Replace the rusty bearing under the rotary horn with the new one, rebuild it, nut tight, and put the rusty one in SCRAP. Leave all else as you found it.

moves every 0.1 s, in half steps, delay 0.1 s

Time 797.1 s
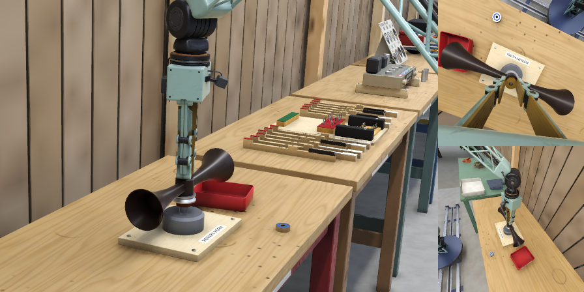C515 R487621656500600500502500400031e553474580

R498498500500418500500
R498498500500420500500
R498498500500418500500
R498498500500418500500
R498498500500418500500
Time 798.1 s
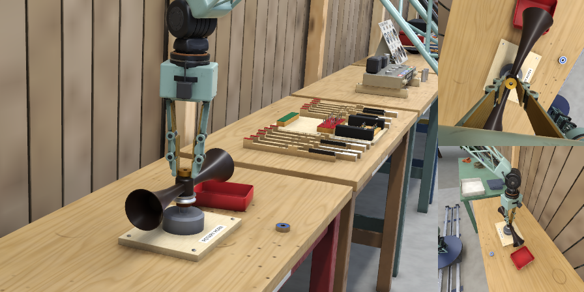C515 R487621656500600500600500501031e553474581

R498498500500426500500
R498498500500448500500
R498500500500472500510
R498500500500488500509
hold
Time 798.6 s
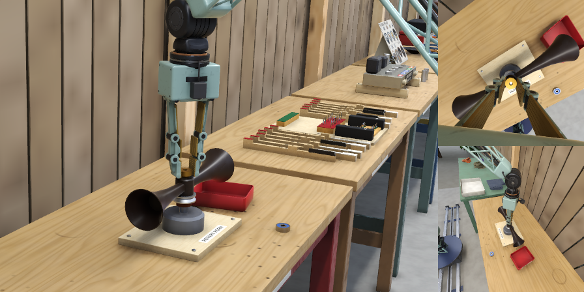C515 R486621656500600500587500549039e553474581

hold
hold
hold
hold
hold
R502500500500534500500
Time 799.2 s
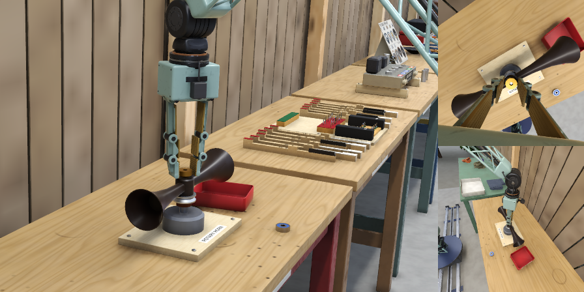C515 R486621656500600500587500549041e553474581

R502500500500568500500
R500498500500578500500
R498500500500578500500
R500500500500580500500
R500500500500580500500
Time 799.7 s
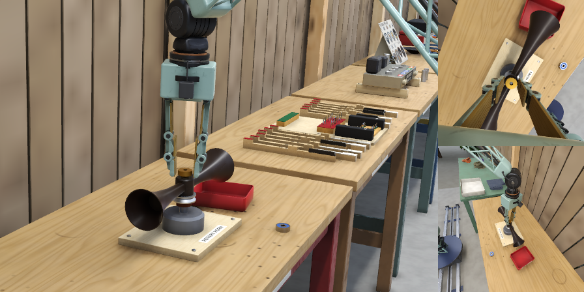C515 R486621656500600500598500481041e553474581

R500500500500578500500
R500500500500578500500
R500500500500578500500
R500500498500578500500
R500500498500578500500
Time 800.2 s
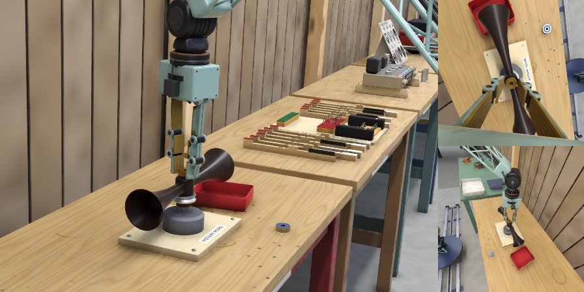C515 R486620656500600500565500424041e553474580

R500500500500580500500
R500500500500580500500
R500500500500578500500
R500500500500578500500
R500500500498578500500
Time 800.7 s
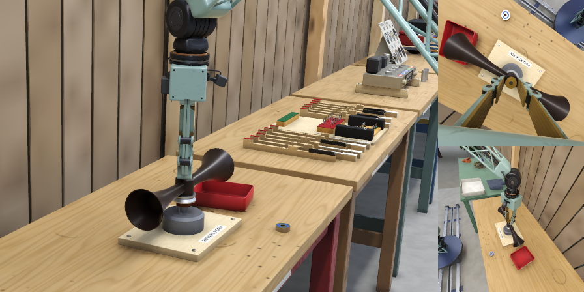C515 R486620656500600500494500400041e553474580

R500502500498578500500
R500500500500578500500
R500498500500578500500
R500500500500578500500
R500502502500570500500
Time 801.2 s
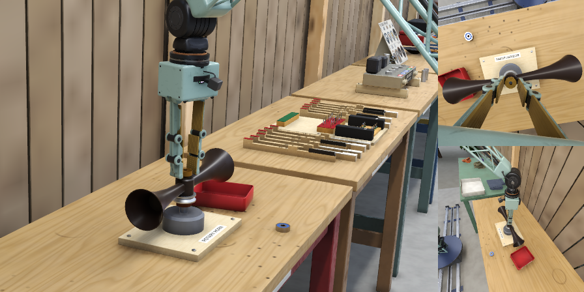C515 R486620656500600500428500431041e553474580

R500500500500540500500
hold
hold
R500500500500498500479
hold
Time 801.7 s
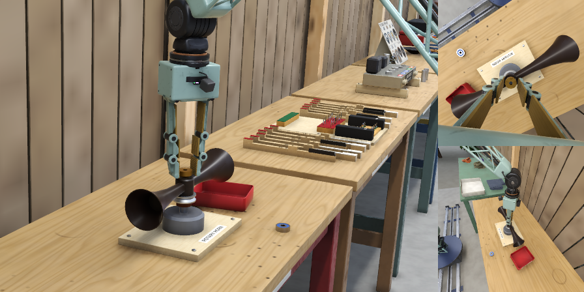C515 R486621656500600500413500451041e553474580

hold
hold
hold
hold
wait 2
R500500500500466500500
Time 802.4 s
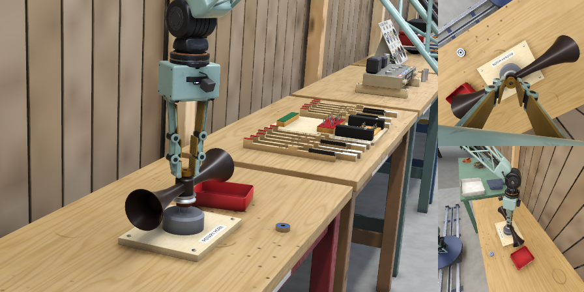C515 R487621656500600500413500451032e553474581

R500500500500432500500
R498500500500420500500
R498500500500422500500
R500498500500420500500
R500498500500420500500
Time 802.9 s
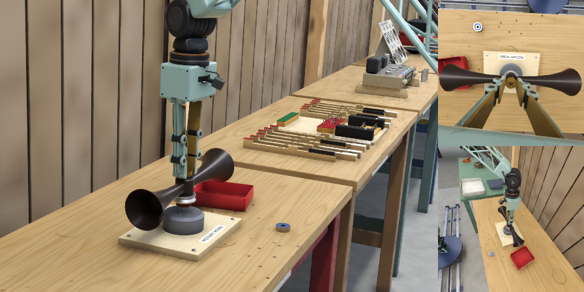C515 R487621656500600500459500409032e553474581

R500498500500420500500
R500498500500422500500
R500498500500422500500
R500498500500420500500
R500498500500420500500
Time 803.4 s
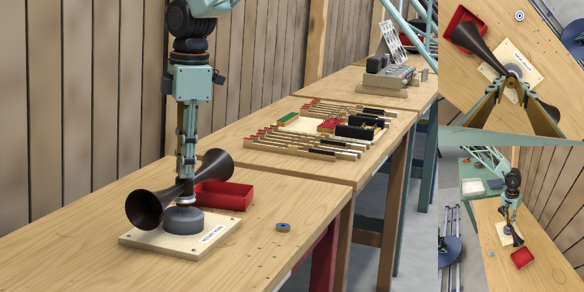C515 R487620656500600500541500409032e553474580

R500498500500420500500
R500498500500420500500
R500498500500420500500
R500498502500420500500
R500498502500422500500
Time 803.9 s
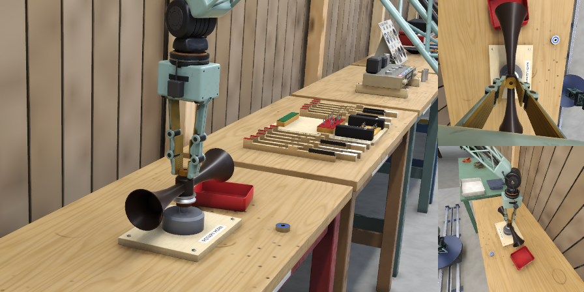C515 R487620656500600500593500462032e553474580

R500496502500422500500
R498496502500420500500
R498496502500420500500
R498496502500424500500
R498496502500444500500
